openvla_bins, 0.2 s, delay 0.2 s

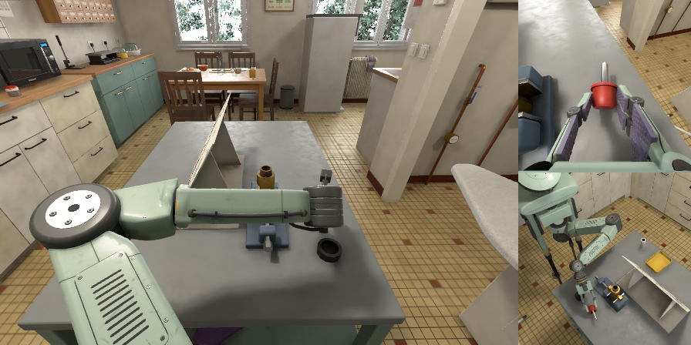R 168 95 642, 23 14 96, 95 16 -25, 40. Base. Camera 487, 0 -83 -55

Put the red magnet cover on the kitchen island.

128 128 128 128 128 128 63 128 128 128
